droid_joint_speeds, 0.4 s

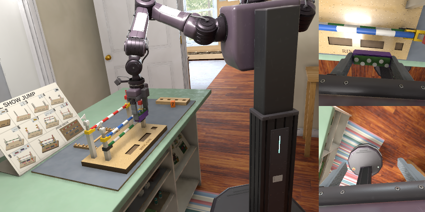R joints 122 36 -106 113 -84 25 165, 420 -136 1099, 0 0 -100, 0 -100 0, 110. L joints 131 48 81 119 58 12 -26, -25 553 966, 0 0 -100, 83 -55 0, 79. Torso joints 764. Base. Camera -1096 587 1379, 93 -10 -34, -15 -98 -11

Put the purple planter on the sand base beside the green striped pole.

[0.00, 0.00, 0.00, 0.00, 0.00, 0.00, 0.00, 0.00, 0.00, 0.30, 0.40, -0.16, -0.35, -0.25, 0.01, 0.37, 0.000, 0.000, 0.000, 0.000]
